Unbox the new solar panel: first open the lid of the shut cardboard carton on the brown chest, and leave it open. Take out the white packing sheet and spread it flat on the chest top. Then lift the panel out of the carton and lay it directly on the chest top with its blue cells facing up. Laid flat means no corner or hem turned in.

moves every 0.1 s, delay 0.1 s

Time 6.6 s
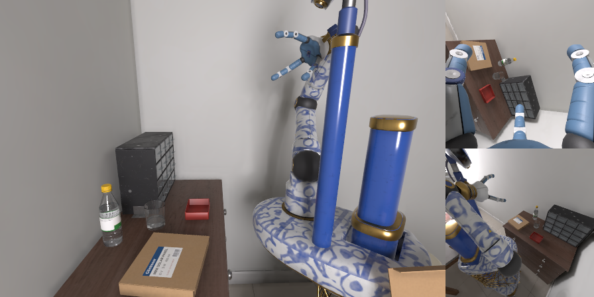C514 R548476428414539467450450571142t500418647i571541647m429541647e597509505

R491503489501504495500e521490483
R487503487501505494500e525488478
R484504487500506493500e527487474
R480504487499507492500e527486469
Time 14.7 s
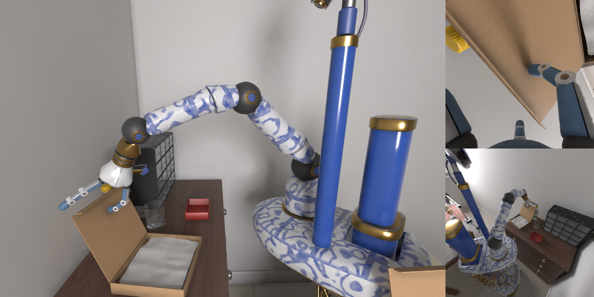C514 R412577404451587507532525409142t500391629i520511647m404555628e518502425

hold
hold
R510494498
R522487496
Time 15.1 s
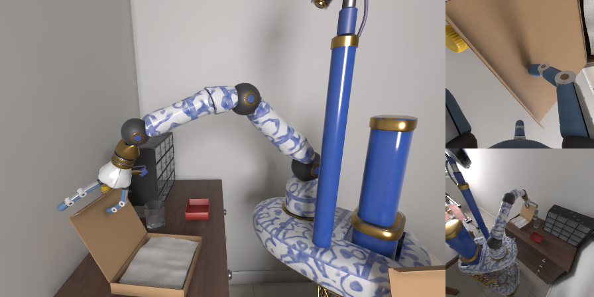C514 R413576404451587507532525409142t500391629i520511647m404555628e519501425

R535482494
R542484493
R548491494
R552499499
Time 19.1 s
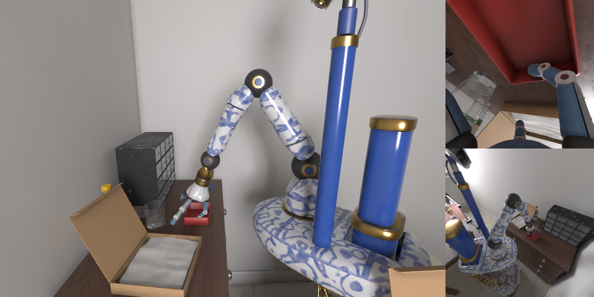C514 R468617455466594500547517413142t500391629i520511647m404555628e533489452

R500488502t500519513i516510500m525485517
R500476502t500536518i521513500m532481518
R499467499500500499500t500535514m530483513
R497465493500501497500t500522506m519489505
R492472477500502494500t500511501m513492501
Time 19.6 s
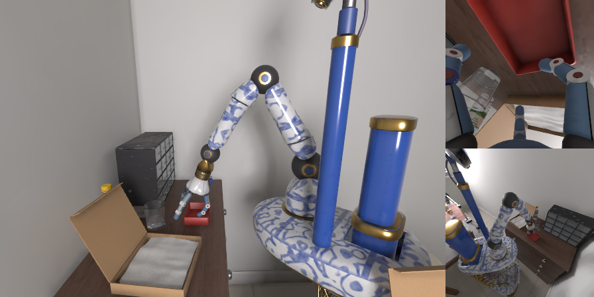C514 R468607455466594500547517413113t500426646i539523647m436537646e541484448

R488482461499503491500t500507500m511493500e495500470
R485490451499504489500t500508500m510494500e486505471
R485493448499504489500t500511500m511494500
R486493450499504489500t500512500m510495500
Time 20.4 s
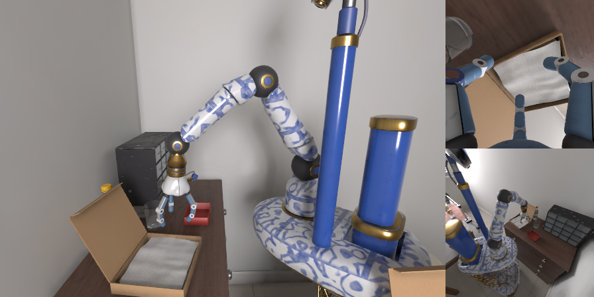C514 R460597420492600501540504409084t500448647i541524647m456525646e531490431

R494498477499502495500t500504499i502501500
R497499488499501498500t500503500
Rt500502500
hold
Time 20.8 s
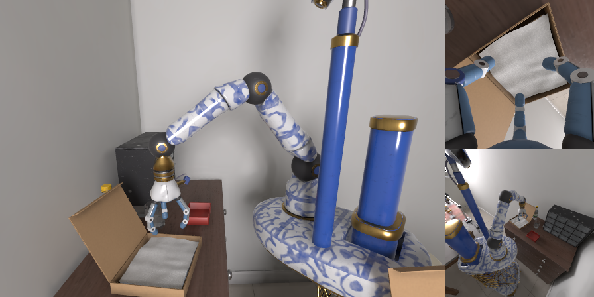C514 R457596409500600500538500408080t500451647i541524646m459524646e526494426

hold
hold
R500511500
R499523500
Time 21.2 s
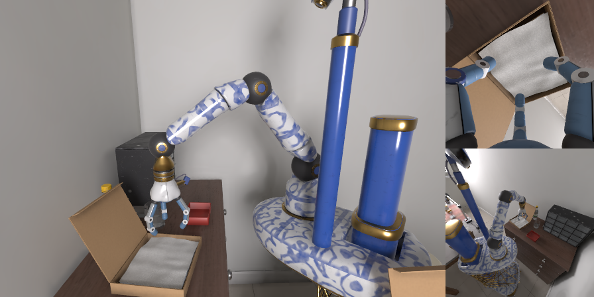C514 R457598409500600500538500408080t500452647i541524646m459524646e525495426

R499534500e487513494
R499537500e485515493
R499532500
R499525501
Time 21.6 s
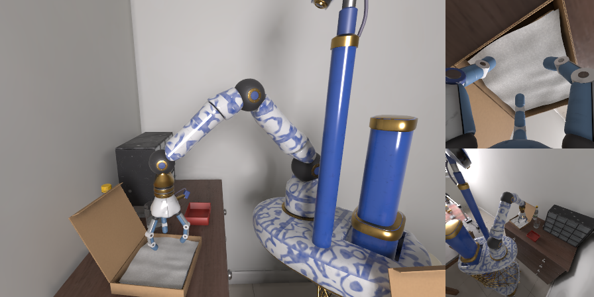C514 R457612409500600500539500408080t500452647i541524646m459524646e520500424

R500518501
R500512500
R501506500
hold
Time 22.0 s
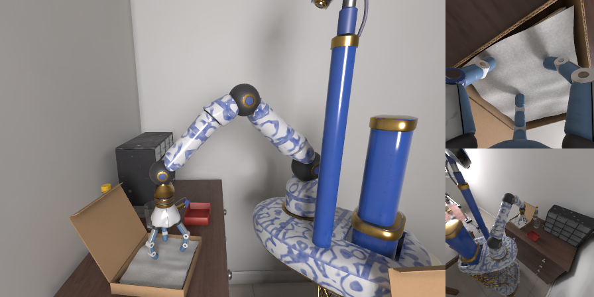C514 R456617409500600501538501408080t500452646i541524646m459524646e517503423

hold
Rt500503500i498499500m502498500
Rt500508500i493496500m507496500
Rt500512500i490494500m510494500
Rt500512500i490494500m510494500
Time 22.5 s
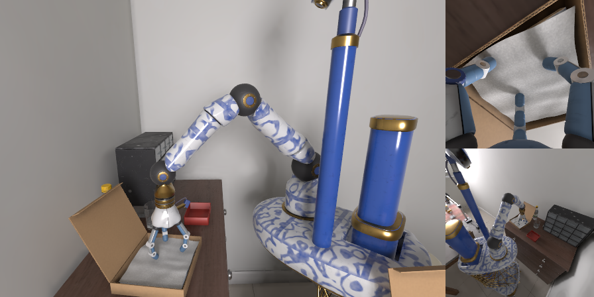C514 R456617409499600501538501408075t500454646i539523646m461523646e518503423

Rt500512500i490494500m510494500
Rt500512500i490494500m510494500
Rt500512500i490494500m510494500
R500501500t500512500i490494500m510495500
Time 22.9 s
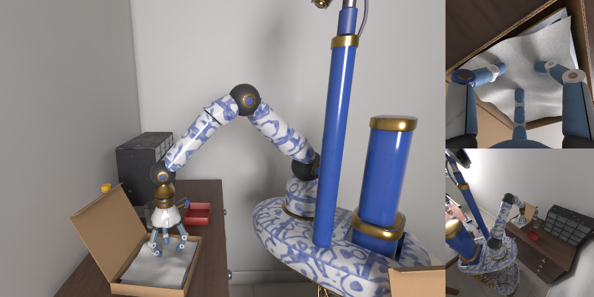C514 R457617409500600500538500408043t500472646i526515646m473515646e517503424

Rt500512500i490494500m510495500
Rt500505500i491495500m510495500
Rt500505500i495498500m504497500
Ri496498500m504497500
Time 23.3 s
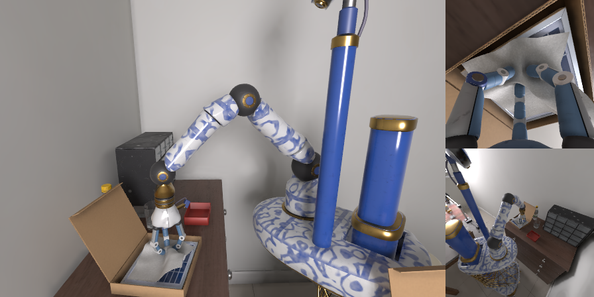C514 R456617409500600500538500408021t500483647i517509647m483510647e517503424

Rt500509496i490494495m510495495
Rt500516492i481489488m519489488
Ri482490489m518490489
Rt500508496i490494494m510494494
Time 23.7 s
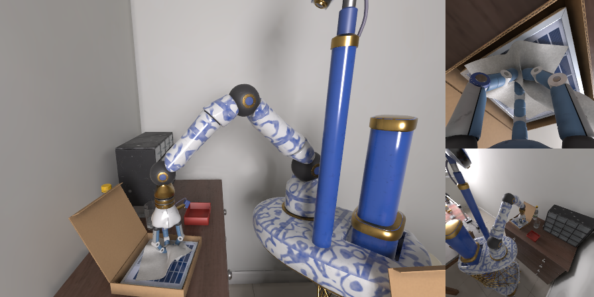C514 R456618409500600500538500408004t500490644i508504643m491506643e517503424

Rt500506497i492496496m507495496
Rt500505498i494497497m506496497
Rt500504498i496498498m504497498
Rt500503499i497498499m503498499
Rt500502499i498499499m502498499
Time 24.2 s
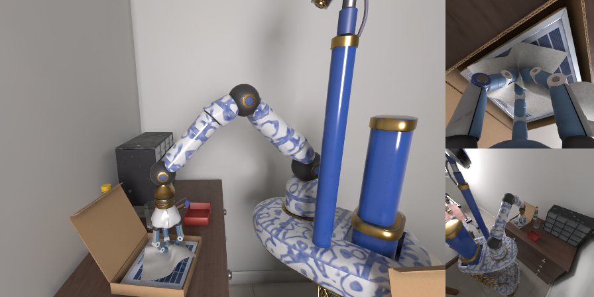C514 R456617409500600500538500408004t500490645i508504644m491506644e517503424

Ri498499500m501499500
R500496500t500501500i499500500m500499500
R500490500i500501500
R500479500t500500501i501501500m499500500
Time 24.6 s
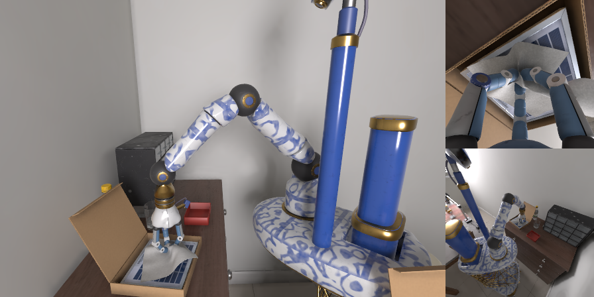C514 R456616409500600500538500408005t500489645i509505644m491506644e518502424

R500469500i501501501m499500501
R500460500t500499500i501501501m498501501
R500454500
R500452500i501500501
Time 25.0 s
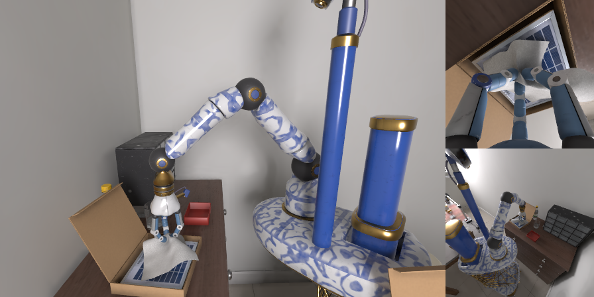C514 R457605409500600500538500408008t500489646i510506645m489507645e522497425

R500452500
R499455500e514490500
R499462500m500500501
R500475500t500500501
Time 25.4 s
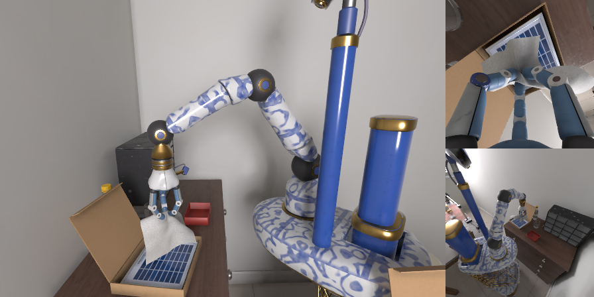C514 R456585409499600500538500408010t500488646i512507646m488507646e530491427

R500489501
hold
Rt500501500
hold
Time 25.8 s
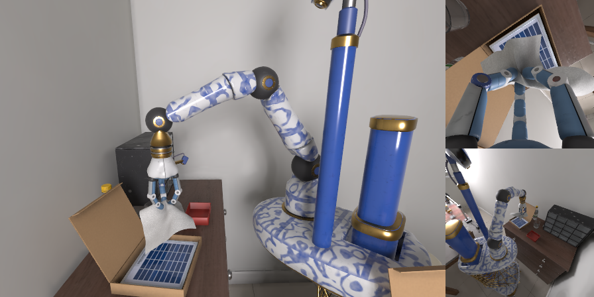C514 R456579409500600500538500408011t500488647i512507646m487507647e531490427

hold
hold
R511498508500503500500
R522496517500507500500
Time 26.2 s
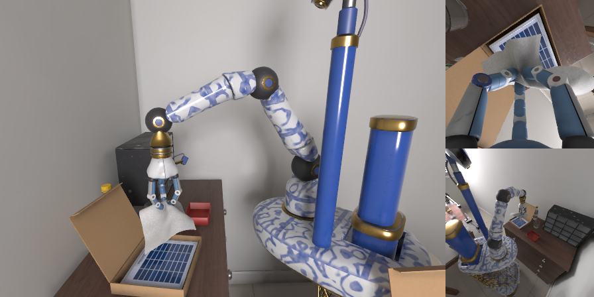C514 R456579409500600500538500408011t500488647i512507646m487507647e531490427

R533493526500510500500
R539492531500511500500
R542492534500513499500
R542492536500515499500
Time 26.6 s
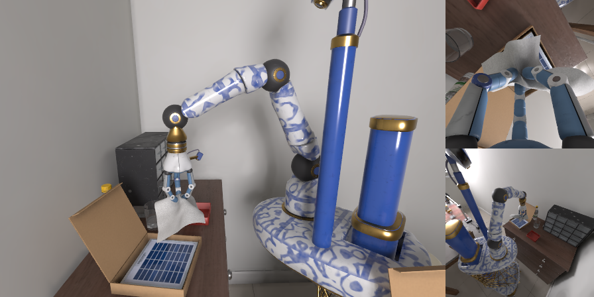C514 R470576421499600500524500403011t500488647i512507646m487507647e547482434

R536493541500517499500
R531495547501521499500
R523497554501525499500
R517499557500527499500
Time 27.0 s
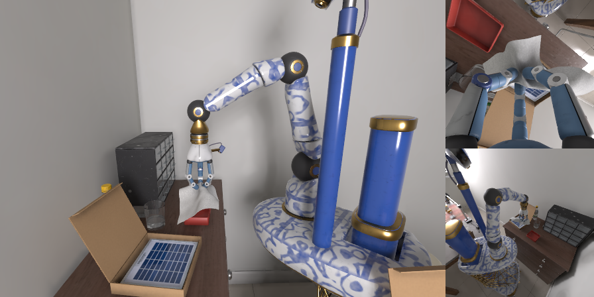C514 R484574439499600500497500400011t500488647i512507646m487507647e559478439

R513499558500528499500
R511500558501528499500
R506502558501527500500
R500506556501525500500
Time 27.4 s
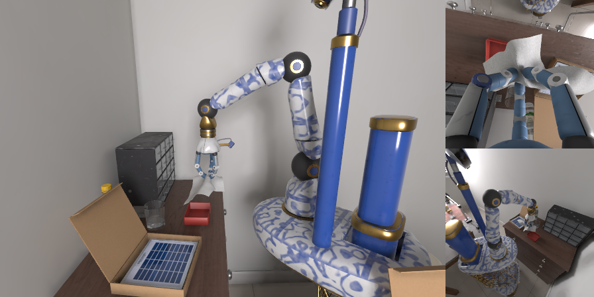C514 R489574461500600499462499407011t500488647i512507646m487507647e560478442

R491510551501522499500
R484513547501519499500e463512510
R478516544501516500500e459516511
R475517541501514501500
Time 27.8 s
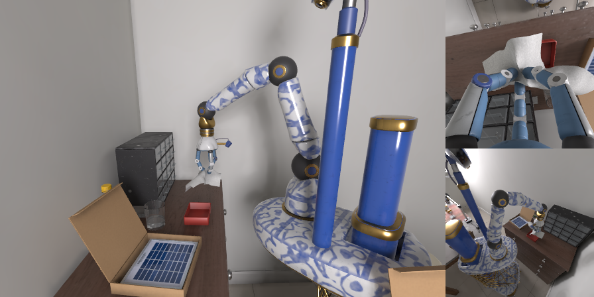C514 R484578485501600499432500427011t500488647i512507646m487507647e544483448

R474517540501514501500
R474518540501514501500
R478520537501513501500
R484524532500511501500
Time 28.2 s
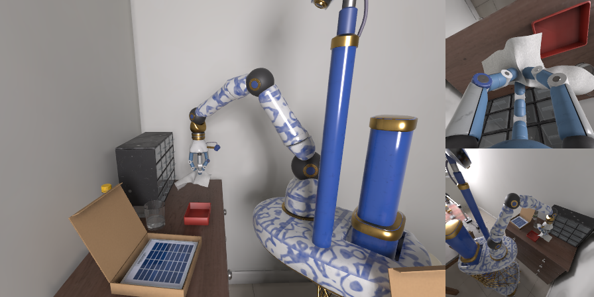C514 R473586502501600500419500442011t500488647i512507646m487507647e529493455

R496528521500507501500
R507530510501503501500
R515530502
R517529500e497503501
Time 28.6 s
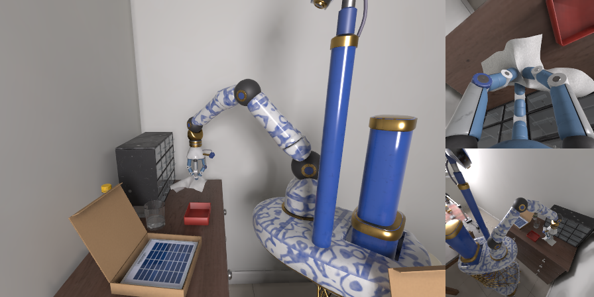C514 R472597509500600500414500449011t500488647i512507646m487507647e524497460

R515529499500500500500
R512527499
R509525499
R506523499
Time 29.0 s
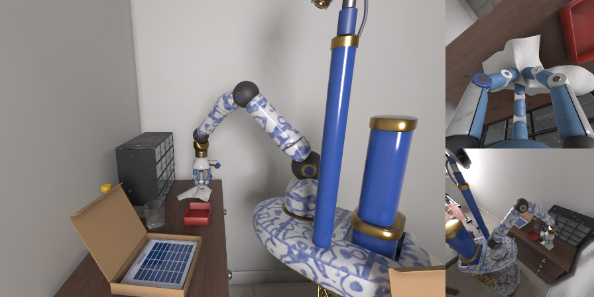C514 R478609510500600500414500450011t500488647i512506646m487507647e522500461

R503521499
R502520500
R501517500
R501514500
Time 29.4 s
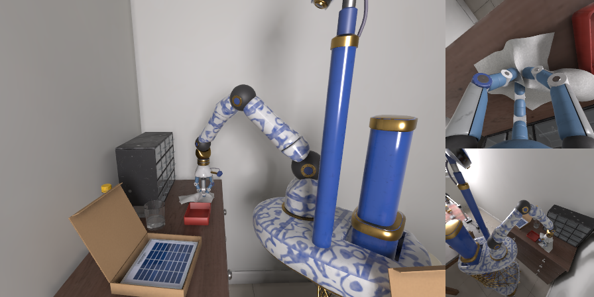C514 R479618510500600500414500450011t500488647i512507646m487507647e520503464

R501508500
hold
hold
hold
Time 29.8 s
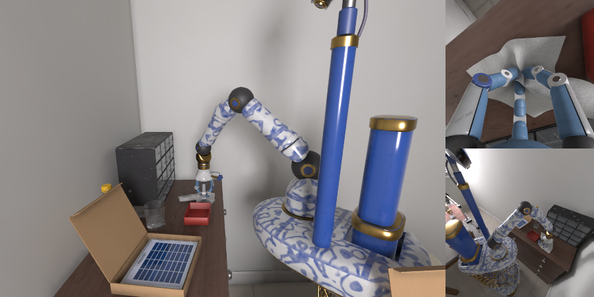C514 R480621509500600500414500449011t500488647i512507646m487507647e519504464

Rt500499500i501501500m499500500
Rt500491500i507504500m493504500
Rt500482500i514508500m487508500
Rt500482500i515509500m486508500
hold
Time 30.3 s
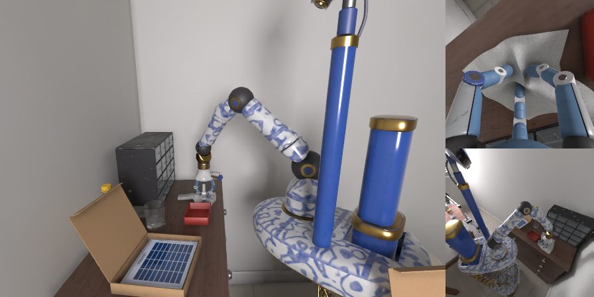C514 R480621509500600500414500449033t500475647i521512646m479512647e519504464

hold
hold
R500500500
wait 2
R500489500
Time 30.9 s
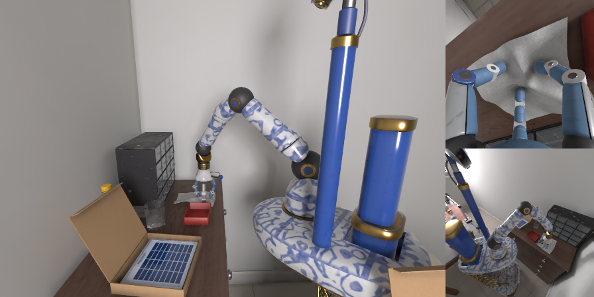C514 R480621509500600500414500449049t500467647i528517646m472516647e519504464

R500477500
R500468500
R500466500
R500464500
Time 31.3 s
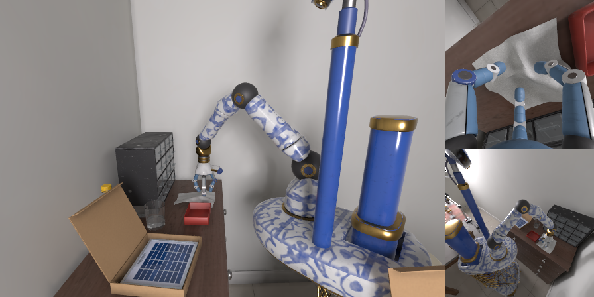C514 R480612509500600500414500450049t500467647i529517646m472516647e522500462

R500465500e510488490
R500470500
R499478500
R500489501
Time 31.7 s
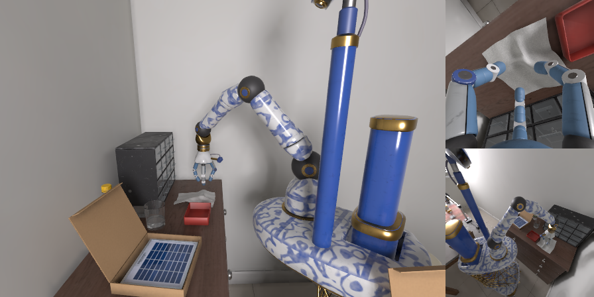C514 R480597509500600500414500450050t500467647i529517646m472516647e528494458

R500496501
hold
hold
R499502499500491500500
